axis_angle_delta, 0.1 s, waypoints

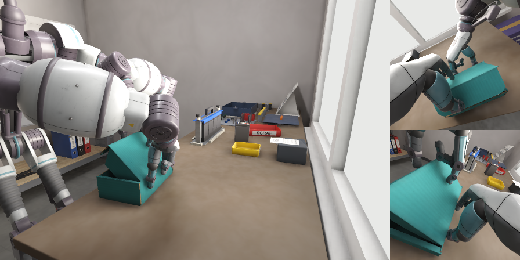R 720 63 54, -25 -6 -97, -23 97 0, 42, tips 21 15 153, 22 101 155, 8 54 93. L 608 91 148, -7 -12 -99, -96 -26 10, 48, tips 21 -11 154, 21 -104 155, 9 -54 93. Base. Camera 1136 -409 364, -50 83 -26, 86 52 0

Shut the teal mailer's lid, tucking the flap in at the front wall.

right position: 0.1 0.0 0.0; rotation: -0.33 0.36 0.87 0.3; gripper: 4.1; thumb: 0.2 0.1 0.0; index: 0.0 -0.1 0.0; middle: 0.0 0.0 0.0
left position: 1.5 0.4 -2.1; rotation: 0.02 0.98 0.21 0.4; gripper: 4.7; thumb: 0.1 0.0 0.0; index: 0.0 0.0 0.0; middle: 0.0 0.0 -0.1
base: 0.1 0.0 0.0
